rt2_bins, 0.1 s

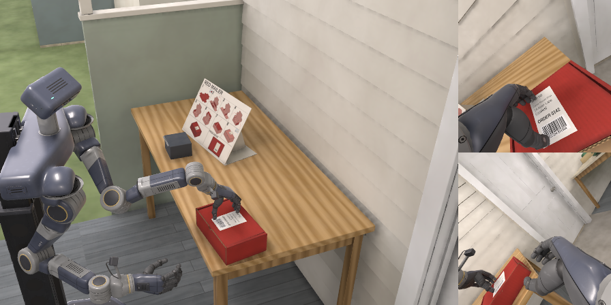R 388 -277 907, 67 73 -8, 74 -68 0, 41, tips 15 19 125, 21 74 126, 4 75 125, -12 75 122, -27 77 109. L 611 -9 887, 1 0 -100, -95 -32 -1, 80, tips 15 0 124, 21 -94 125, 4 -94 125, -12 -95 121, -28 -96 107. Base. Camera 388 -1496 2085, 13 84 -52, 99 -15 0

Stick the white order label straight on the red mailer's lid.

0 128 128 128 128 128 128 146 128 128 128 128 128 128 128 128 128 128 128 128 128 128 128 128 128 124 128 128 128 42 128 128 128 128 128 128 128 128 128 128 128 128 128 128 128 128 128 128
